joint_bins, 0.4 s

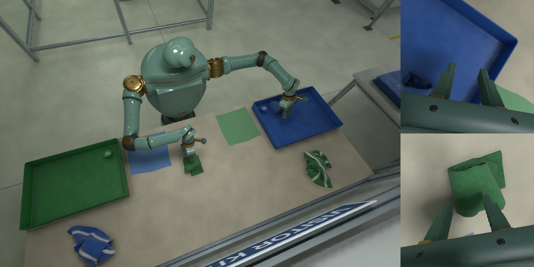R joints 89 22 -80 108 106 -121 37, 499 -53 73, 24 -2 -97, 97 -6 24, 50. L joints 135 94 -110 99 109 -95 53, 478 585 175, 40 13 -91, 33 -94 1, 36. Torso joints 230. Base. Camera 857 -163 1094, -42 19 -89, 34 94 4

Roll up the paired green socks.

109 128 121 140 84 131 134 116 127 128 127 128 127 130 127 84 129 128 128 128
